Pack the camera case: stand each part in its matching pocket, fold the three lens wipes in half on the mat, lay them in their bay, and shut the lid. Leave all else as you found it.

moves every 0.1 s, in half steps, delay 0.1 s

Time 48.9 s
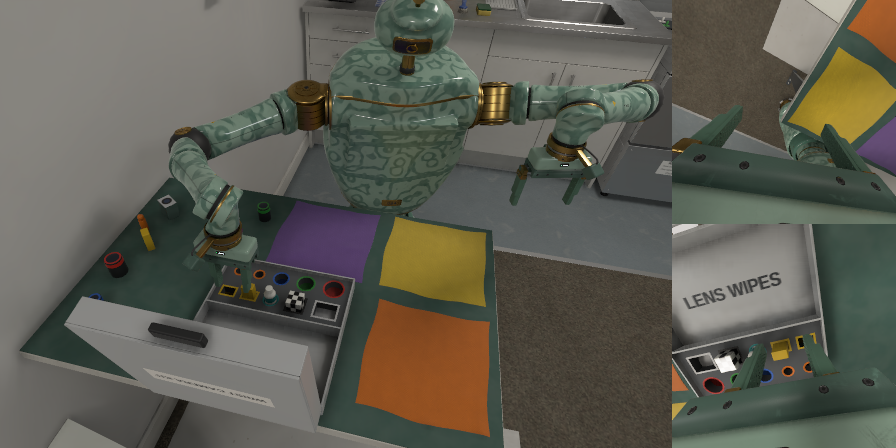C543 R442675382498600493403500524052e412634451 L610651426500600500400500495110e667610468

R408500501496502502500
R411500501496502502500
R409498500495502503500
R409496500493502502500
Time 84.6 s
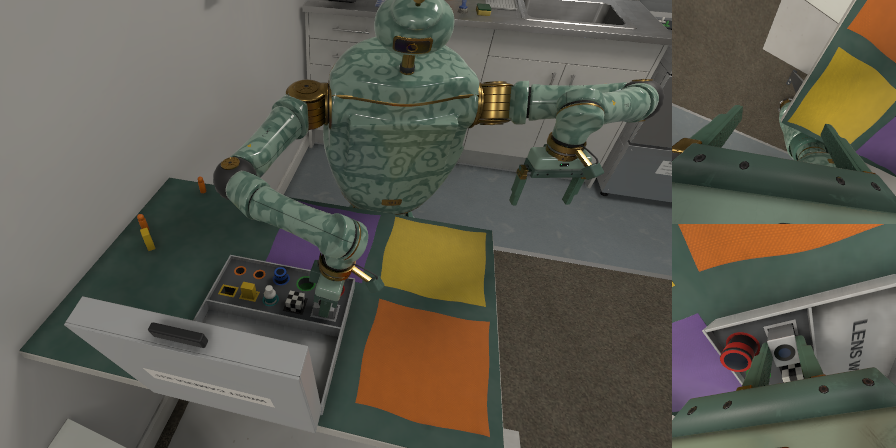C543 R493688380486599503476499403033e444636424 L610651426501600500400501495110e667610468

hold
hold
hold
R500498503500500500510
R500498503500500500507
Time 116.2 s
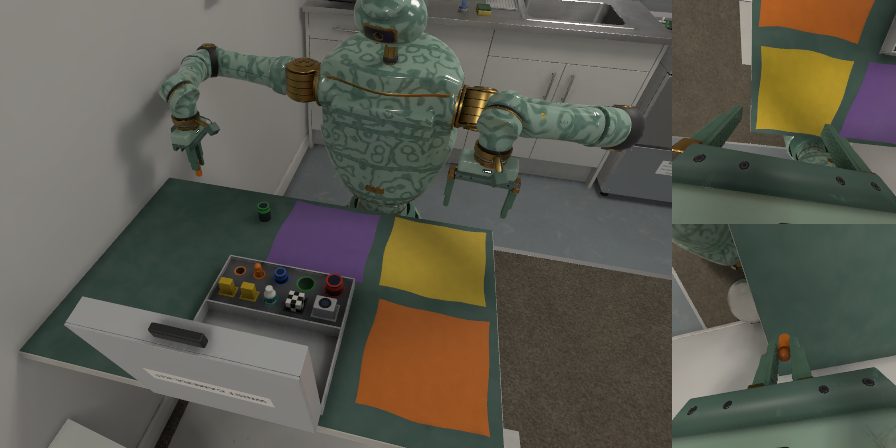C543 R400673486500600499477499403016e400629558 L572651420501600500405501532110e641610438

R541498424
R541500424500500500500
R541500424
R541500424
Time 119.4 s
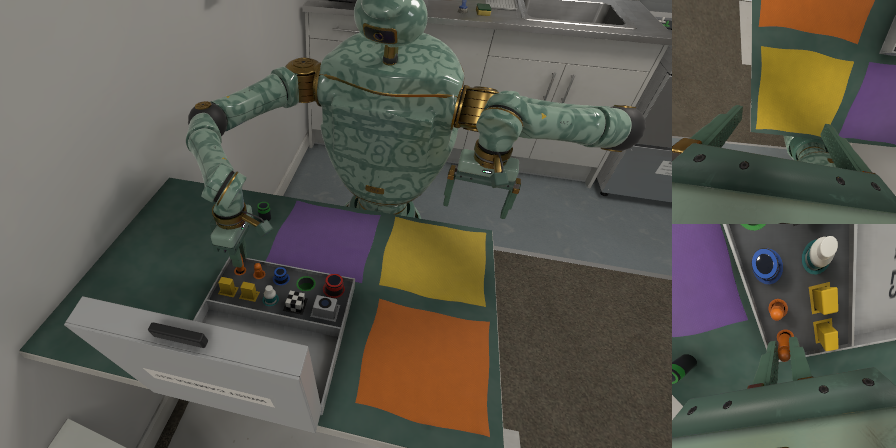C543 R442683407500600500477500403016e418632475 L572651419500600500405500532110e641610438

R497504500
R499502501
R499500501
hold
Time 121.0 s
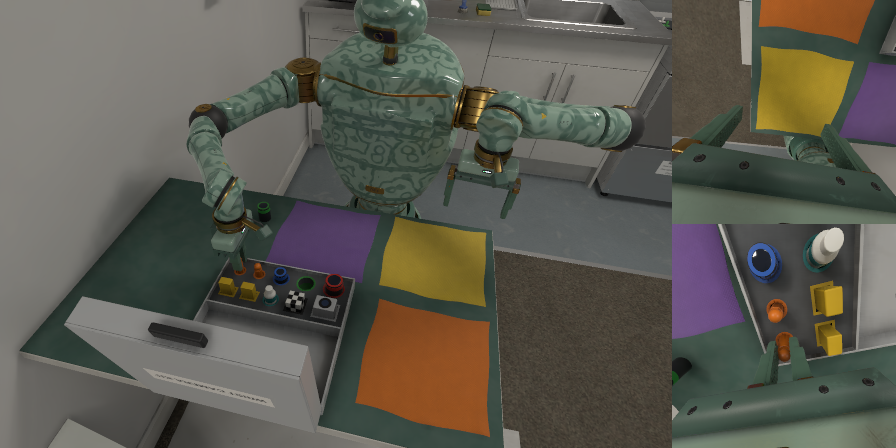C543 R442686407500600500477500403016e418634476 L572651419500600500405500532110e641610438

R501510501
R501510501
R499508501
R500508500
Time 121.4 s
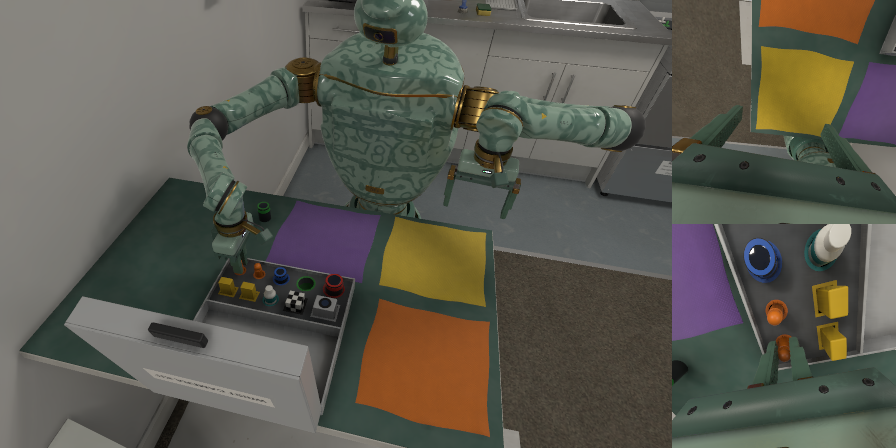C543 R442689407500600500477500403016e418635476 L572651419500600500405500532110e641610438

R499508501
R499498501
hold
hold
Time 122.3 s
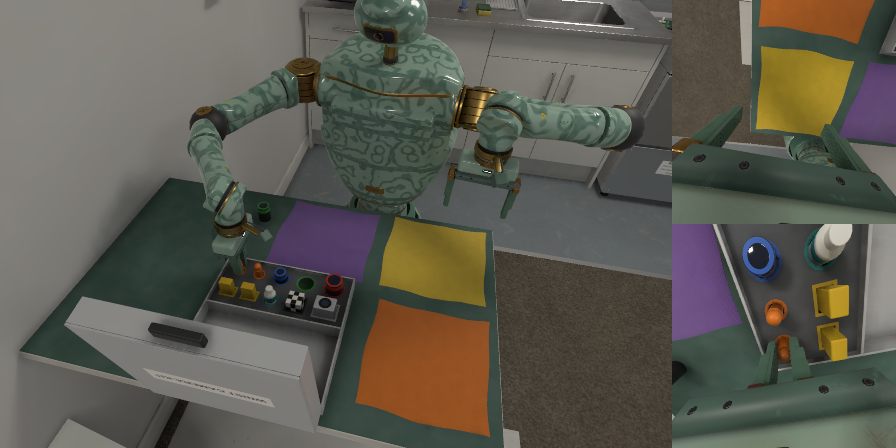C543 R441689407500600500477500403017e418635476 L572651419500600500405500532110e641610438

hold
hold
hold
R500498500
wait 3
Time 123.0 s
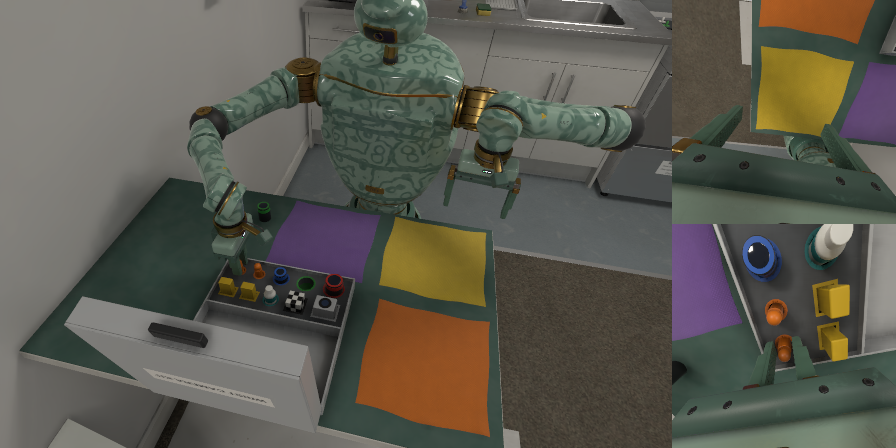C543 R441689407500600500477500403024e418635476 L572651419500600500405500532110e641610438

hold
hold
R501498501
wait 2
R500482500
R500462500
R500440503
R502434507
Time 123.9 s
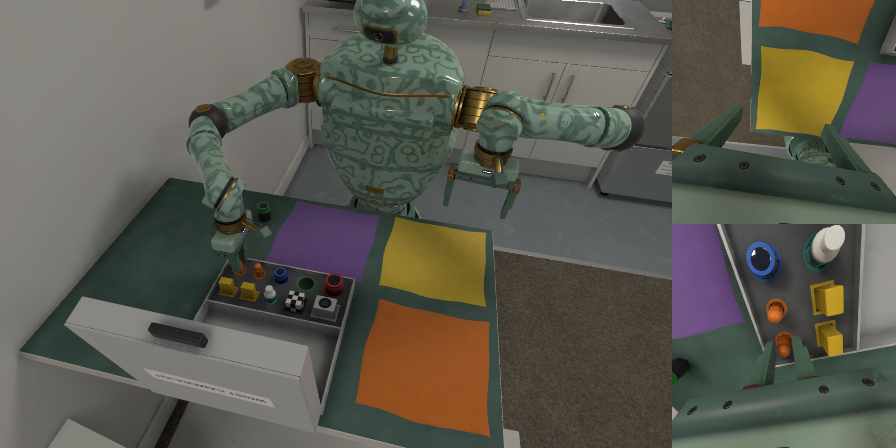C543 R442685407500600500477500403024e418633476 L572651419501600500405501532110e641610438

R502454504
R500484503
hold
hold
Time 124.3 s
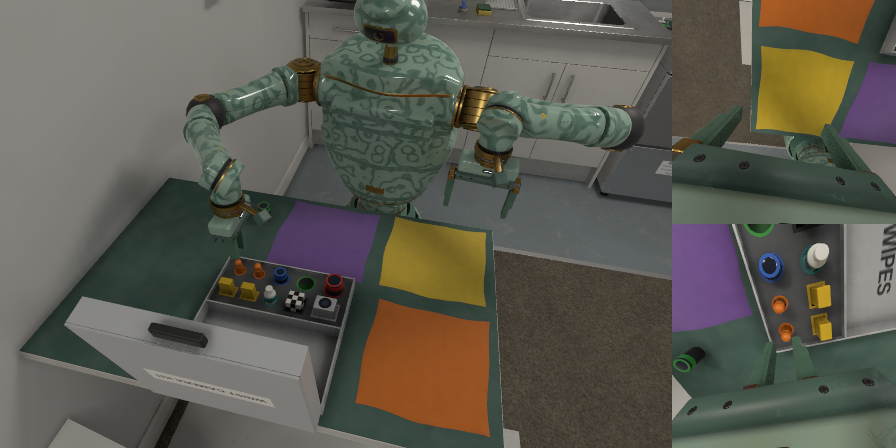C543 R442676408500600500477500403024e417628476 L572651419500600500405500532110e641610438

R503492530500500500532
R508486560
R509490577
R509496583
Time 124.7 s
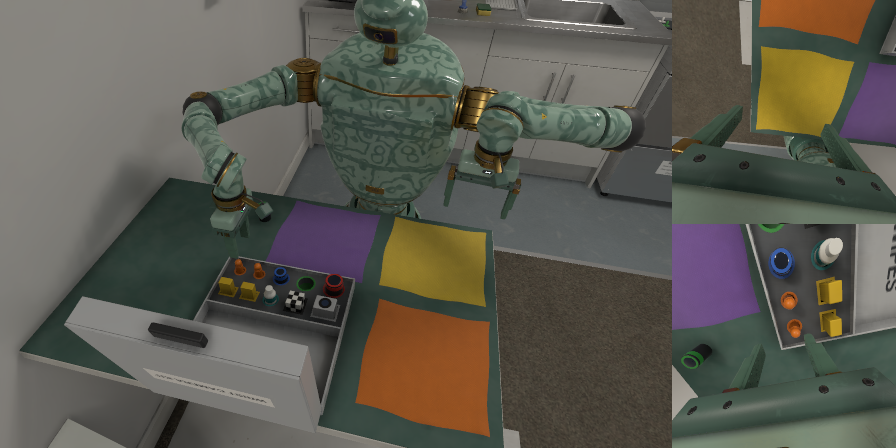C543 R442675414500600500477500403056e414627480 L572651419500600500405500532110e641610438

R511500584
R512500586501498499500
R511498587
R509498586e474512554
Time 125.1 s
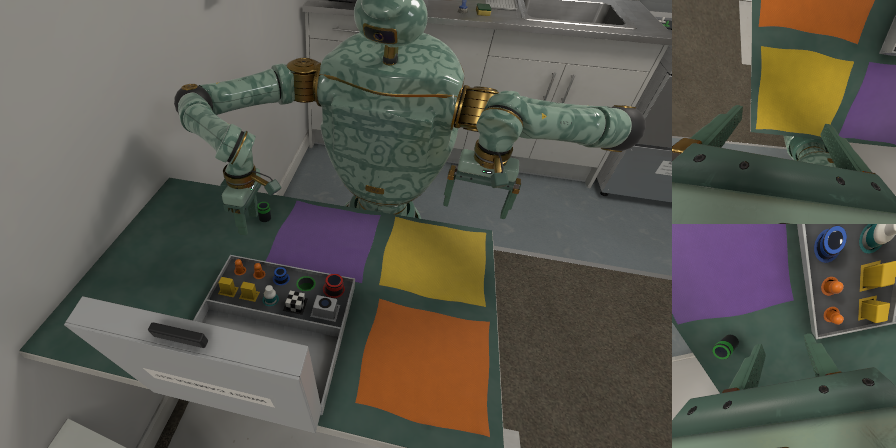C543 R445674432500600499478499402056e405628492 L572651419500600500405500532110e641610438

R509500586
R509502586
R511504582
R510510573
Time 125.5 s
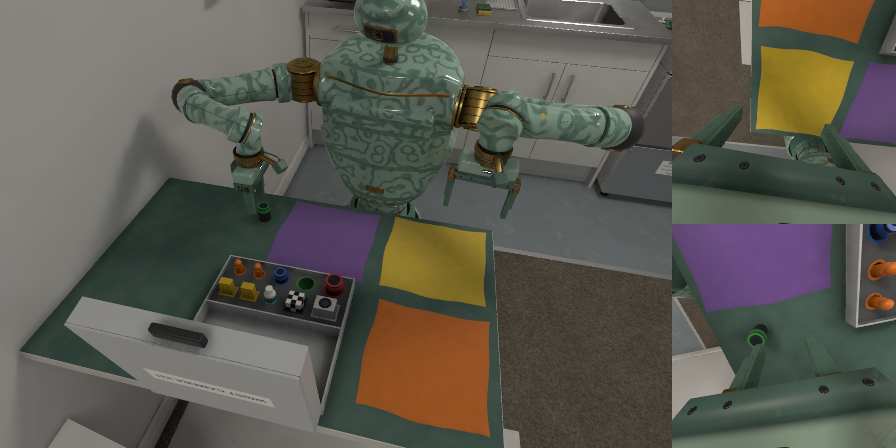C543 R447674450500600499478499402056e400630504 L572651419500600500405500532110e641610438

R507522546
R503530518
R502522504
hold
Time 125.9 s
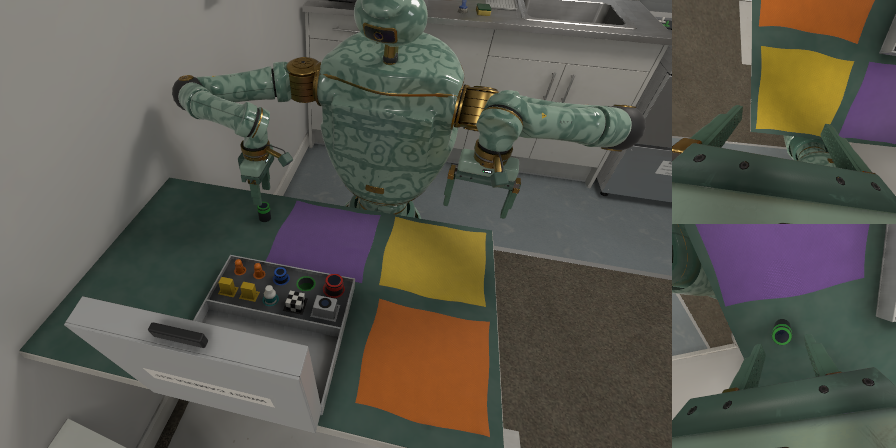C543 R448679460500600500478500402056e398632511 L572651419500600500405500532110e641610438

hold
hold
R499508501
R500520503
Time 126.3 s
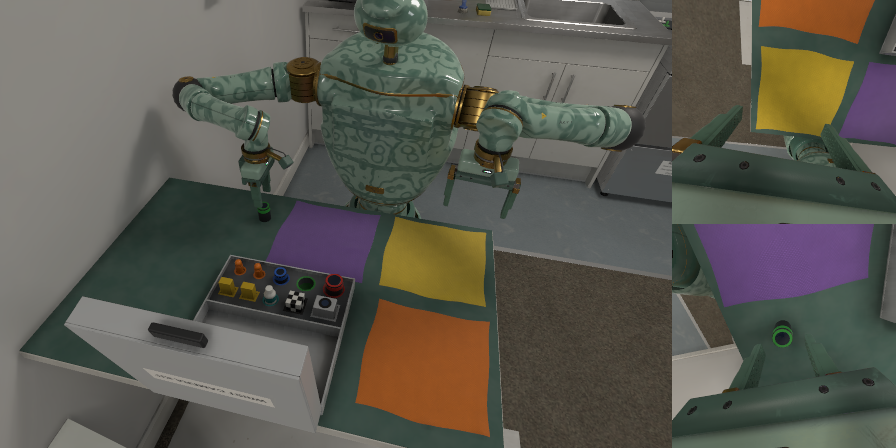C543 R448680460500600500478500402056e398633511 L572651419500600500405500532110e641610438

R502532504
R500538506
R499532504
R500522503
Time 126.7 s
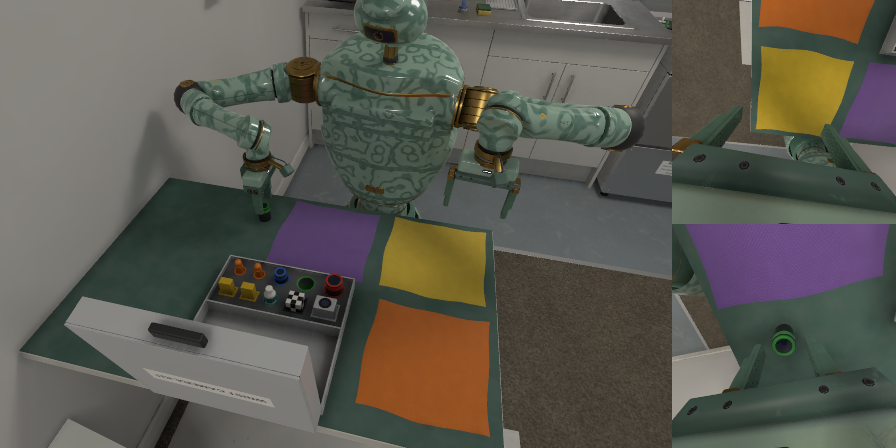C543 R448687461500600500478500402056e398636512 L572651419500600500405500532110e641610438

R501512501
hold
hold
hold
R500498503500500500460
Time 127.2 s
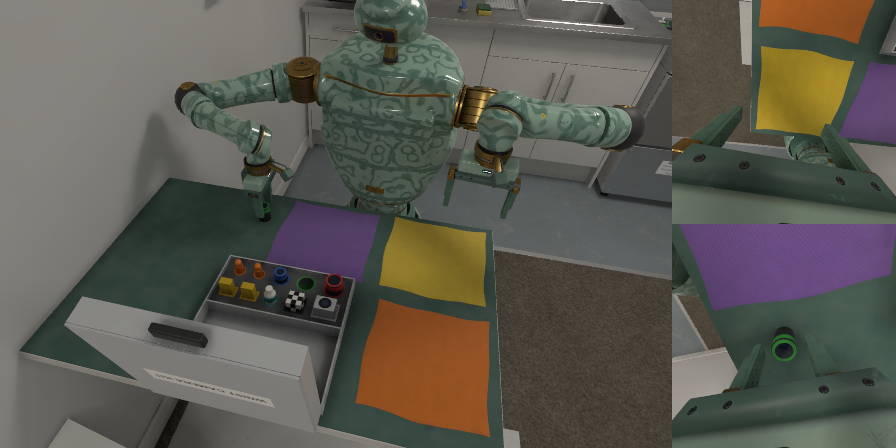C543 R448690461500600500478500402056e398637513 L572651419500600500405500532110e641610438

R500498503500500500460
R500498500500500500465
hold
hold
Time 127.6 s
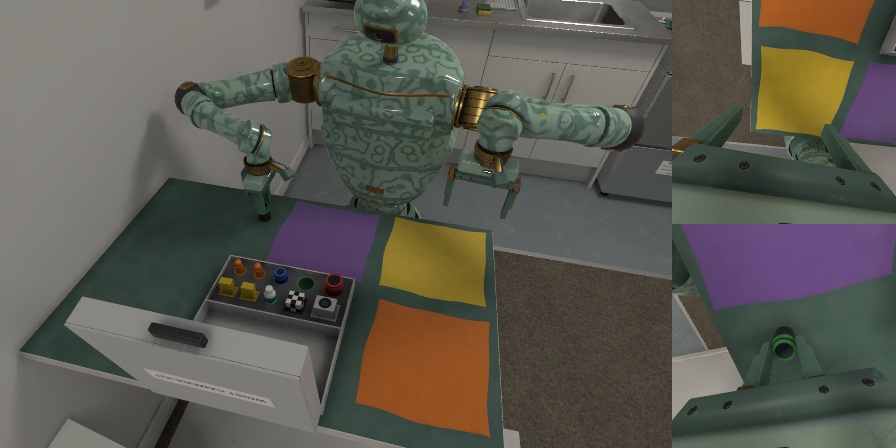C543 R448689461500600500478500402033e398637513 L572651419500600500405501532110e641610438

hold
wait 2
R500482500
R500462500
R501438501
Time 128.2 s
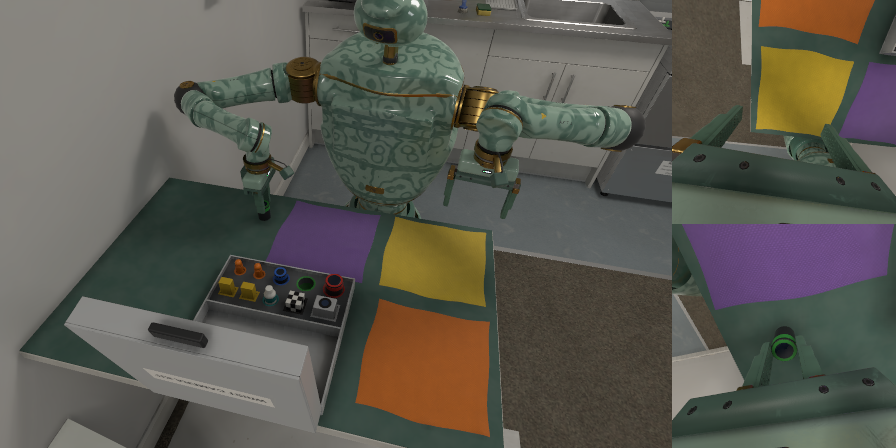C543 R448687461500600500478500402033e398636513 L572651419501600500405501532110e641610438

R500424500
R505428491
R513442477
R524466455
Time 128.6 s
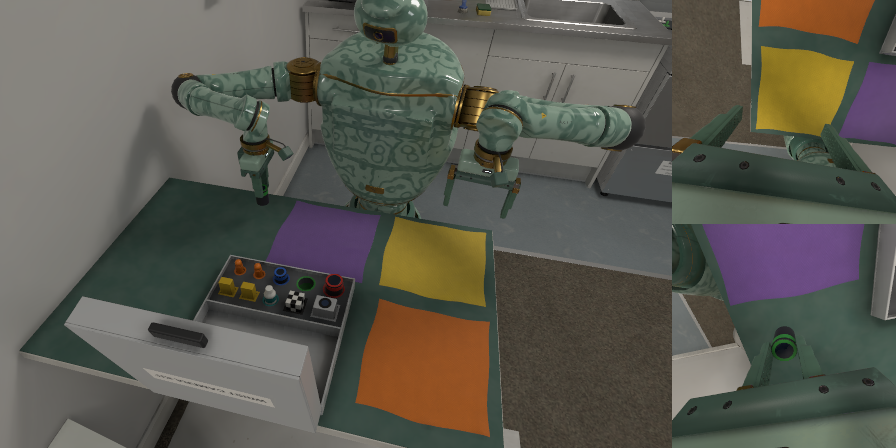C543 R449672459500600500478500402033e398630511 L572651420501600500405501532110e641610438

R533486436
R537496428
R538498427
R538500427
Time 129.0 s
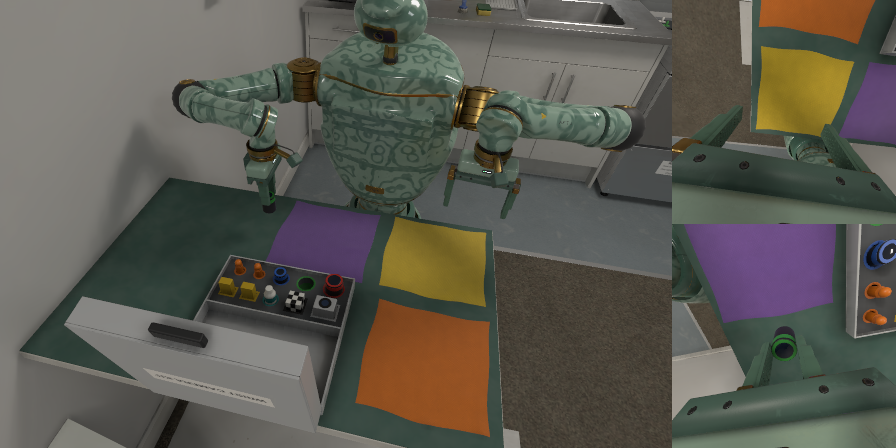C543 R456669446500600501478501402033e403628496 L572651419501600500405501532110e641610438

R539500425
R539500425
R538498424
R538498424
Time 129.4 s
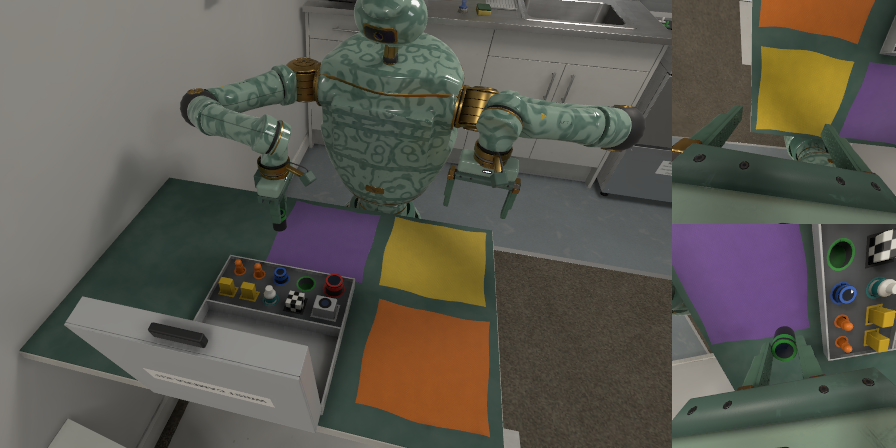C543 R464669429500600501478501402033e413626481 L572651419501600500405501532110e641610438

R538500427
R539500425
R538500424
R538500424
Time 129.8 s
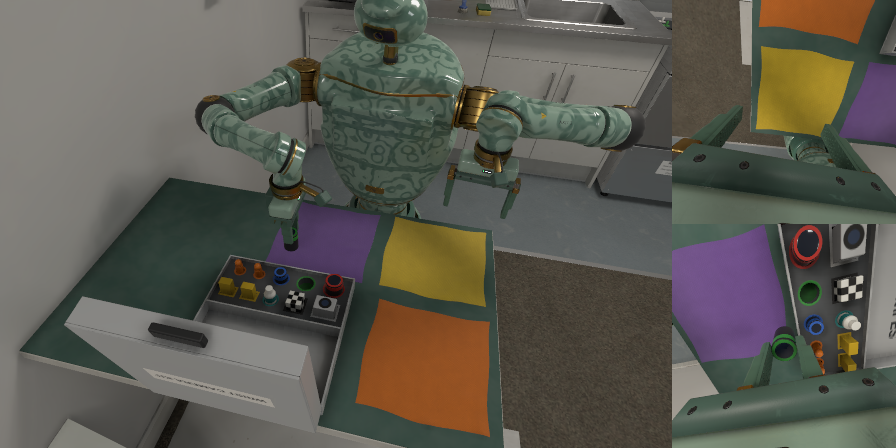C543 R473669413500600501478501402033e425625469 L572651419501600500405501532110e641610438

R535502427
R528520444
R519540463
R509546481497500500500e516538491
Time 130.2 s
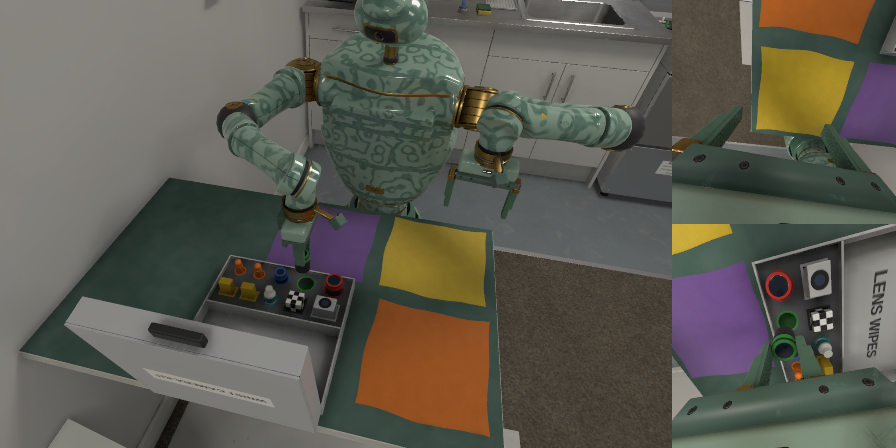C543 R480672400500600501478501402033e440624460 L572651419501600500405501532110e641610438

R501542496
R499524501
R499506501
hold
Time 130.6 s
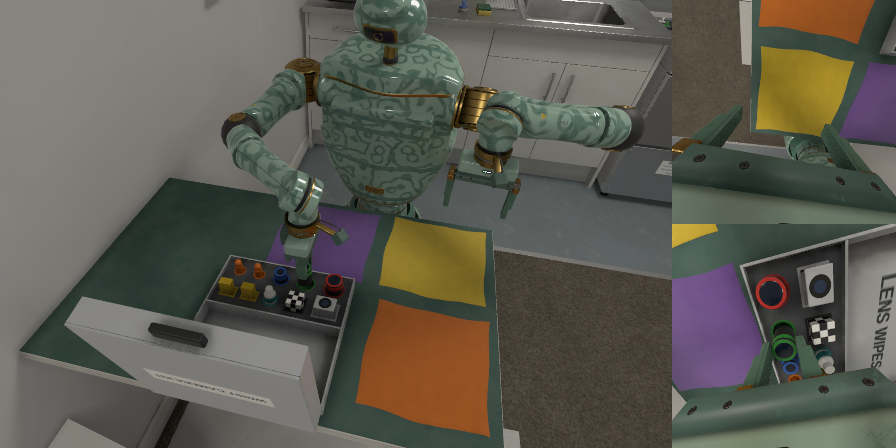C543 R480679398500600500478500402033e442630459 L572651419500600500405501532110e641610438

hold
R501504501
R503508503
R503508503
R501504501
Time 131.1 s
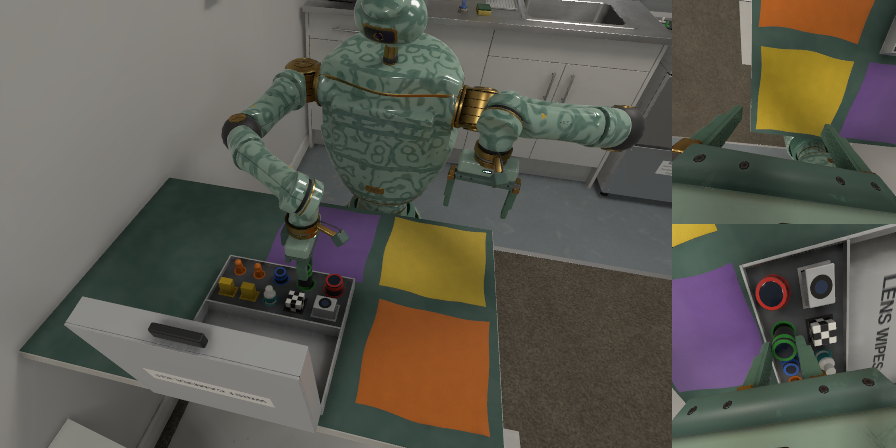C543 R481680398500600500478500402033e442631459 L572651419500600500405500532110e641610438

R501502501
hold
hold
hold
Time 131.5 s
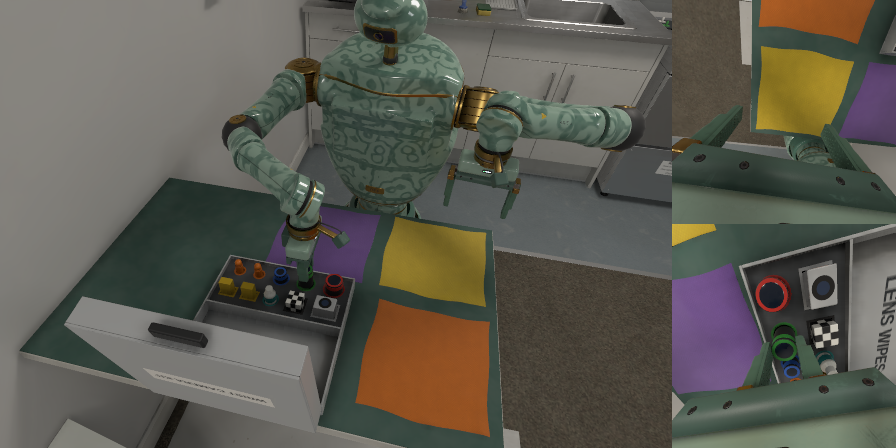C543 R481681398500600500478500402033e442631459 L572651419500600500405500532110e641610438

hold
R499498501
R499500501
R499502501
R500504503
R501506501
R500508500
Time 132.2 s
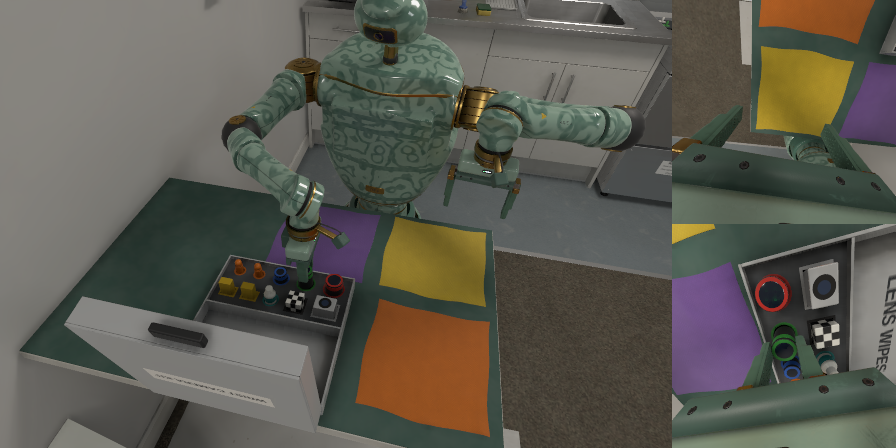C543 R481682398500600500478500402033e441632459 L572651419500600500405500532110e641610438

R500510500
R500510503
R500508503
R500508500
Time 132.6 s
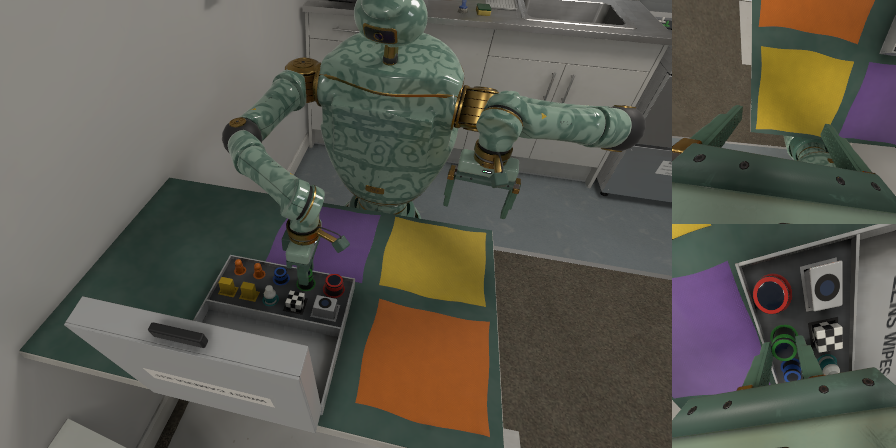C543 R481684398500600500478500402033e442633459 L572651419500600500405500532110e641610438

R500510500
R501510501
R500508503
R499506501
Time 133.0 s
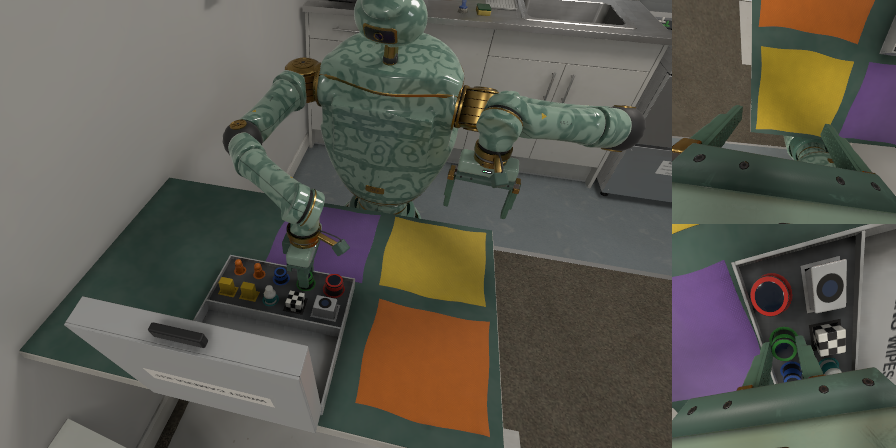C543 R481687398500600500478500402033e442635459 L572651419500600500405500532110e641610438

R499504501
R500498500
hold
hold
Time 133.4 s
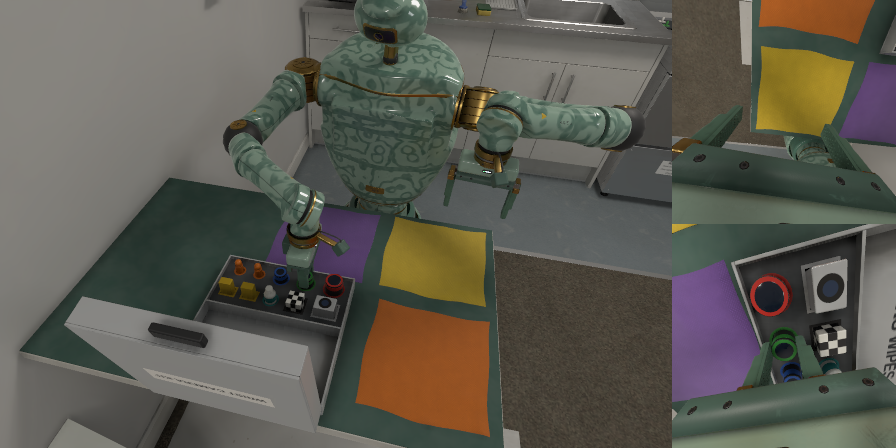C543 R481687398500600500478500402033e442635459 L572651419500600500405500532110e641610438

R500498503
hold
hold
R500498500500500500510
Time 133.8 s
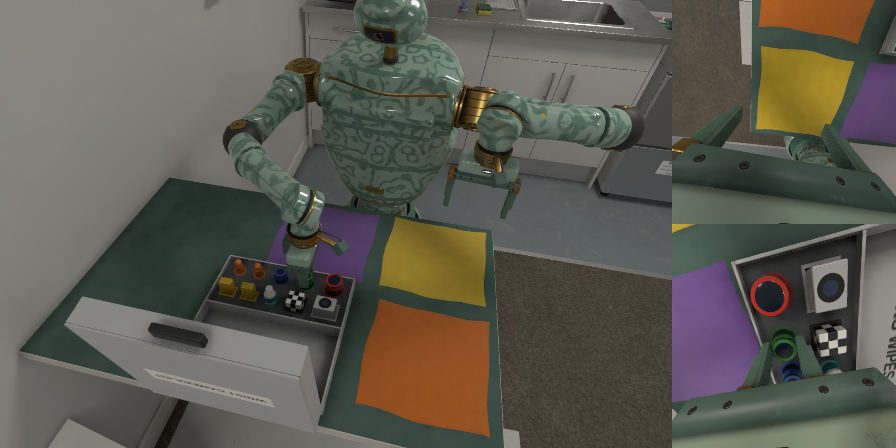C543 R481687398500600500478500402033e442635459 L572651419500600500405500532110e641610438

R500498500500500500508
hold
R500500503
hold
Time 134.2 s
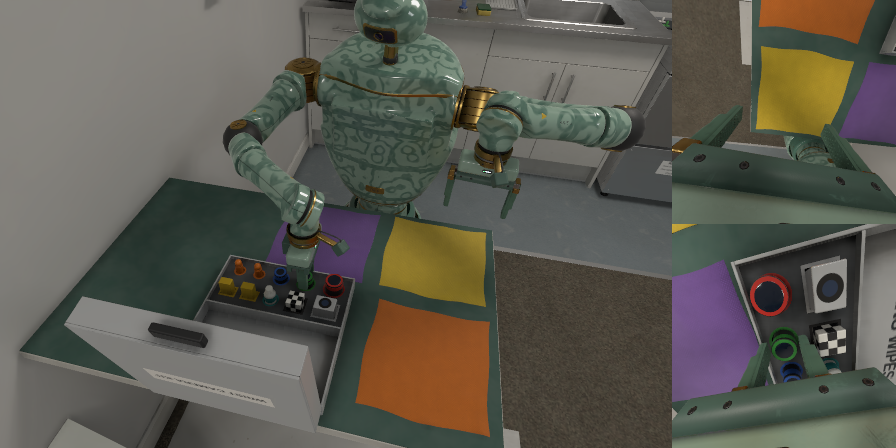C543 R481687398500600500478500402041e442635459 L572651419500600500405500532110e641610438

hold
R500482500
R500462500
R501440501
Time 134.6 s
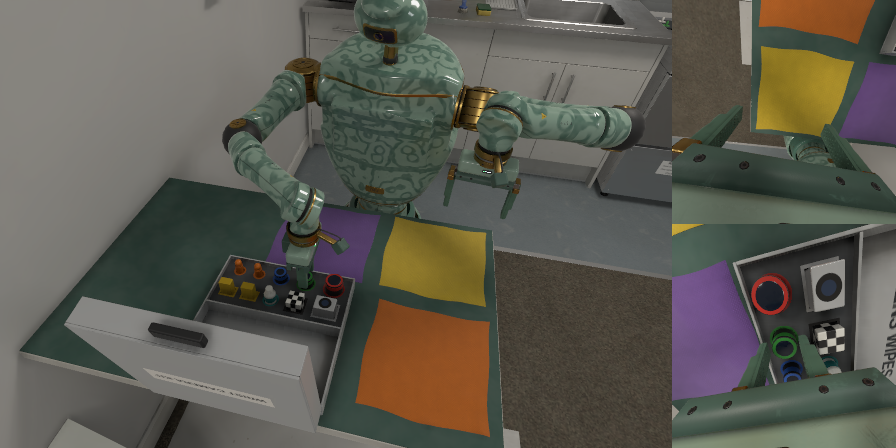C543 R481684398500600500478500402041e442634459 L572651419501600500405500532110e641610438

R500428503
R499434501
R500454500
R500476500
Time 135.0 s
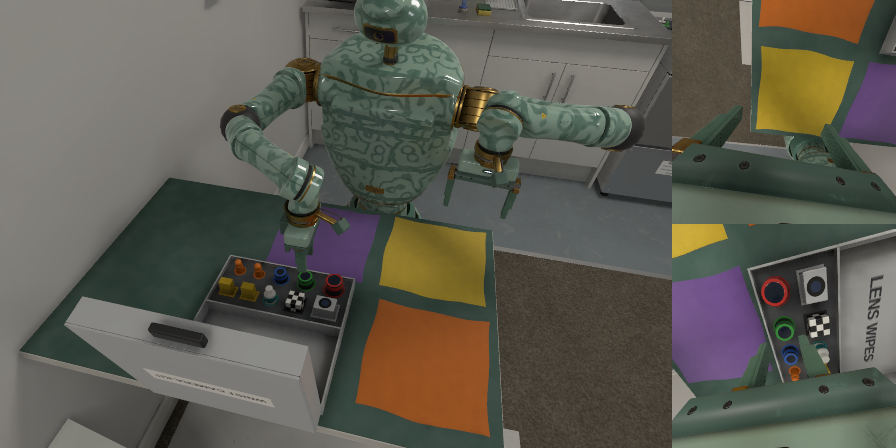C543 R481671398500600500478500402041e442625459 L572651419500600500405500532110e641610438

hold
hold
hold
R499498510 L490502505500506500460
R498498520 L479508508500514500460
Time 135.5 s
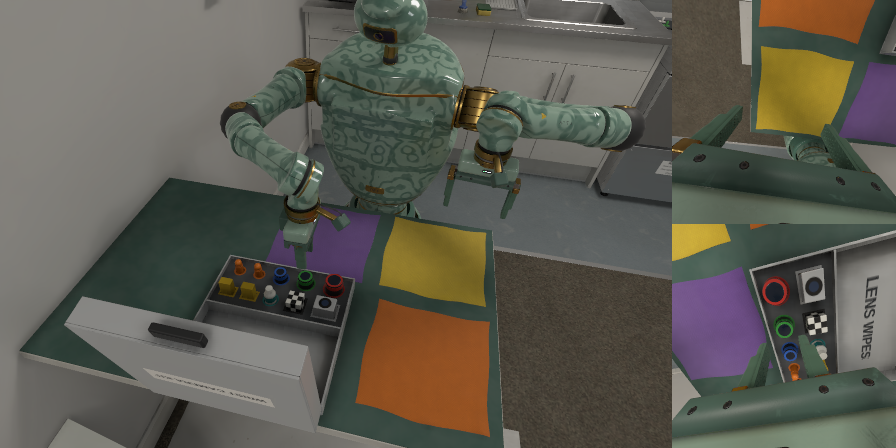C543 R481669398500600500478500402041e442623459 L572651419500600500405500532110e641610438

R495498530 L468512512500524500460
R491498537 L458514514500530500470
R491500543 L456518517500532500500
R491500543 L456518517499532501500
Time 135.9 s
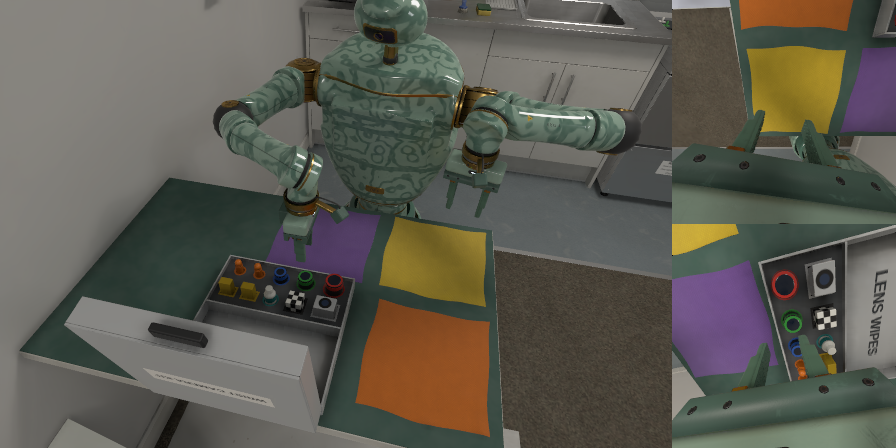C543 R480669404500600500478500402041e437624462 L566653421501600500412501547040e636610434

R493498542 L456518514499532501500
R493498542e471512517 L454518516500532500500
R493500542 L456518517501532501500
R493502542 L456518517501532501500
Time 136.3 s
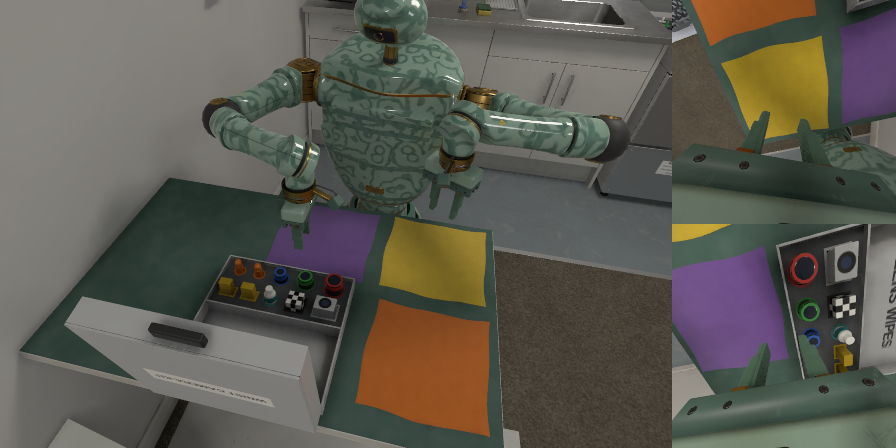C543 R478669413500600500478500402041e429625466 L556658425501600500426501567040e628610427

R491500540 L457516515500532500500
R491502540 L456516514499532501500
R488504540 L454518516499532501500
R488504540 L456518517500530500500
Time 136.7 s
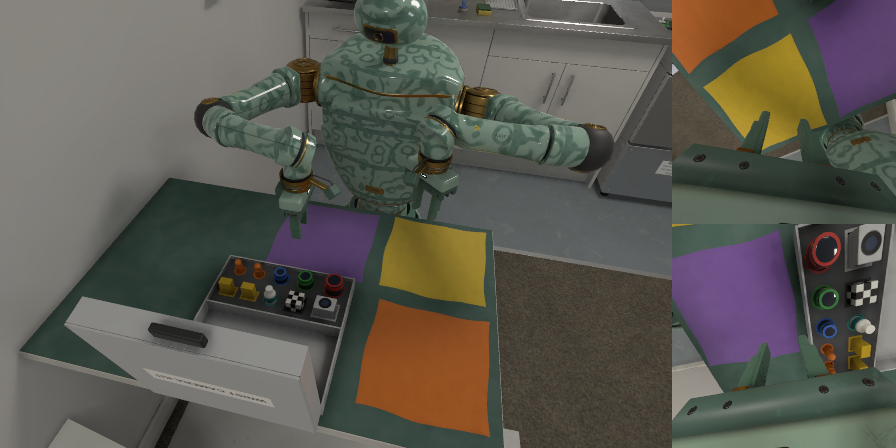C543 R476670422500600500478500402041e423627470 L546662428501600500445500583040e618613422

R487504539 L456518517500532500500
R487504539 L457518515499532501500
R487506539500500500500 L457518515499532501500
R485508538 L454518516501532501500
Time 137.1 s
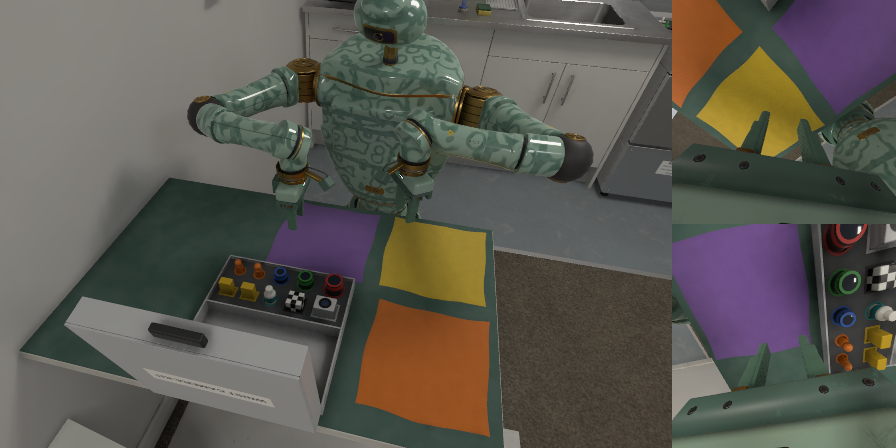C543 R473671430500600500478500402041e418628475 L537666431501600500466501594040e607616418

R485508538 L454516516501532501500e450528487
R485508538 L457516515500532500500
R485508538 L457518515499532501500
R484508539 L456520517499532501500
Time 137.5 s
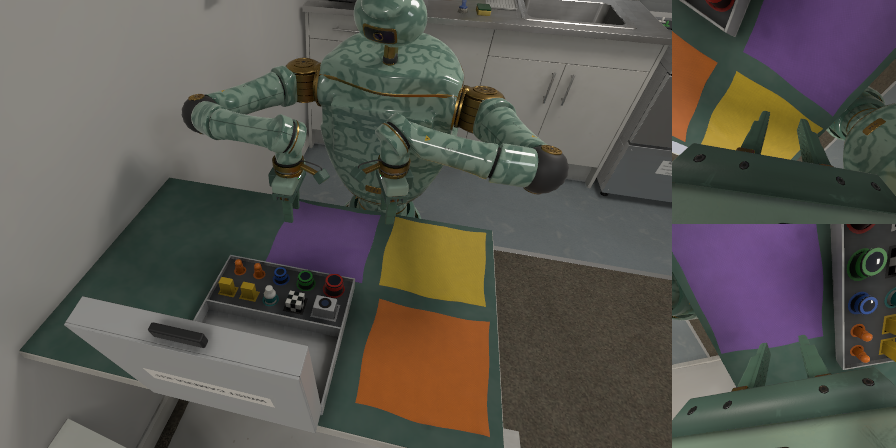C543 R470673438500600499478499402041e413630481 L527670434500600500490500599040e596621415

R484508539 L456518517500532500500
R485506538 L457516515500530500500
R488504529 L465514512499524501500
R493504520 L476510509499518501500
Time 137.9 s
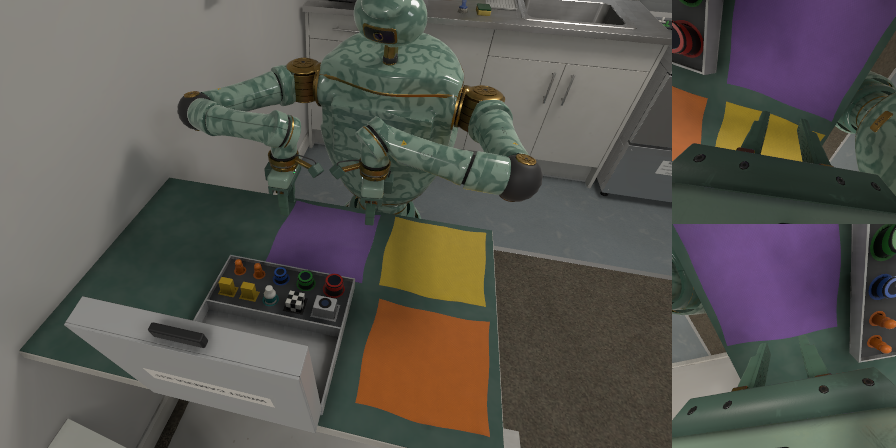C543 R466675446500600499478499402041e408631488 L517674437501600500514500599040e585625414

R498502511 L488504505500510500500
R499500504
hold
hold
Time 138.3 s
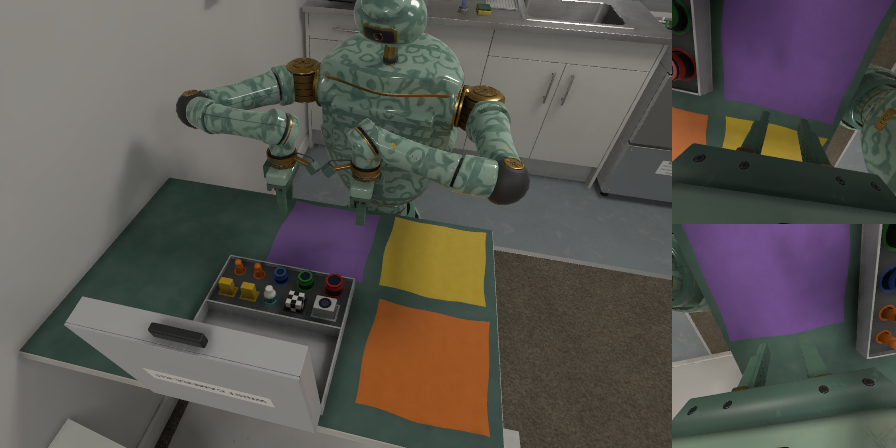C543 R465675449500600500478500402041e406632490 L514675438501600500522500597040e581627414

hold
hold
R501512501 L500514500
R501528501 L501530499e503534500
R504544501 L501548499
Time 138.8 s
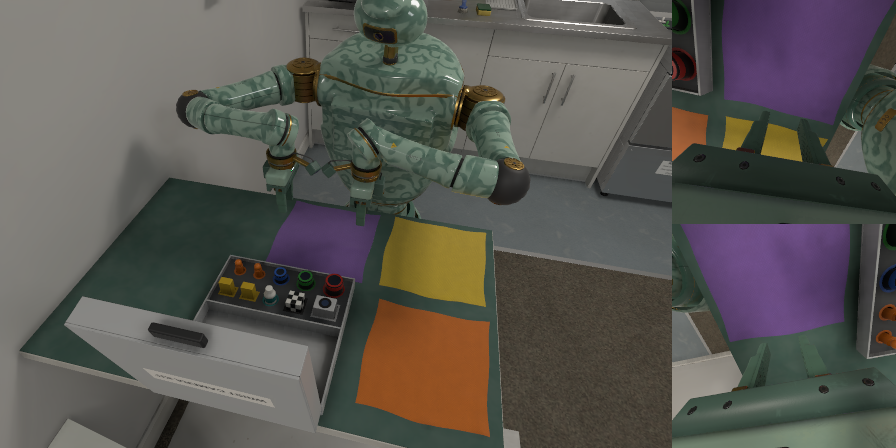C543 R465676449500600500478500402041e406632490 L514676438500600500522500597040e581628414

R504554501e506538500 L501560499
R504560501 L501564501
R504560501 L501564501
R503548500 L500552500
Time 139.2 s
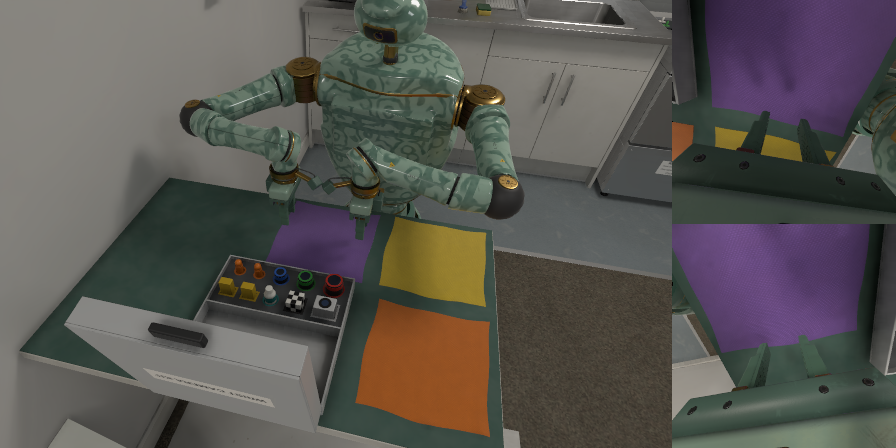C543 R466688449500600500478500402041e407640491 L514688438500600500522500598040e582639415

R503534500 L501536499
R501516501 L501518501499500501500
R501504501
hold
